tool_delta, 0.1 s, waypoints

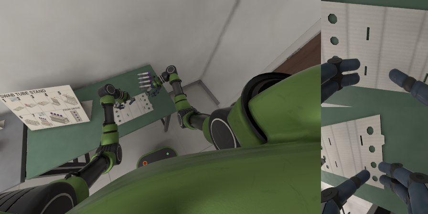R -76 747 484, -45 87 -22, 78 50 38, 13, tips 0 -16 145, 12 14 147, -12 14 147. L -259 767 394, -6 100 -3, 90 7 44, 40, tips 0 29 129, 12 -28 130, -12 -28 130. Base. Camera 832, 0 89 45, 100 0 0

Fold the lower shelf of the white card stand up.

R501522559500501501500t500500500i500500500m500500500 L503501558500501501499t500500500i500499501m500499501 B499500499
